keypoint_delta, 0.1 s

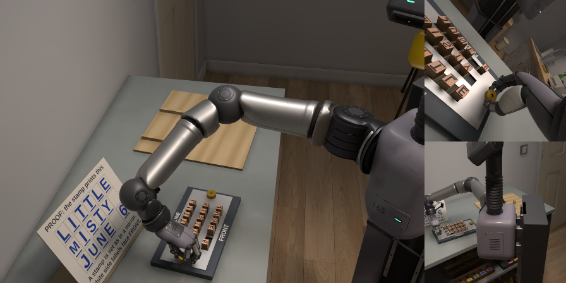R -67 899 748, -1 100 0, 95 1 -30, 19, tips 12 25 104, 20 56 105, 5 56 105, -8 34 52. Base. Camera 935, 0 61 80, 100 0 0

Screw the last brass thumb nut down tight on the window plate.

R500500502522500506478499492t501511497i499493498m500492497r500500498 B500500500
